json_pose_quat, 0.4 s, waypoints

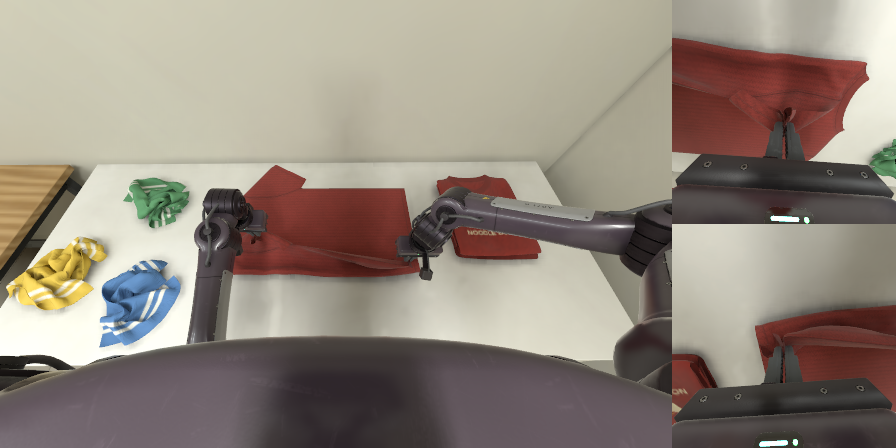R 438 -220 886, 12 0 -99, 0 100 0, 3. L 491 235 947, 23 0 -97, -1 100 0, 4. Base. Head 0 58. Camera 125 -1 1583, 53 0 -85, 0 -100 0
{"right": {"position": [0.438, -0.220, 0.886], "rotation": [0.061, 0.000, 0.998, 0.001], "gripper": 0.003}, "left": {"position": [0.491, 0.235, 0.947], "rotation": [0.117, -0.004, 0.993, -0.002], "gripper": 0.004}, "base": [0.000, 0.000, 0.000], "head": [0.000, 1.012]}

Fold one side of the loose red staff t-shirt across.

{"right": {"position": [0.418, -0.220, 0.903], "rotation": [0.116, -0.004, 0.993, 0.002], "gripper": 0.000}, "left": {"position": [0.454, 0.234, 0.985], "rotation": [0.162, -0.003, 0.987, -0.001], "gripper": 0.000}, "head": [-0.001, 1.012]}
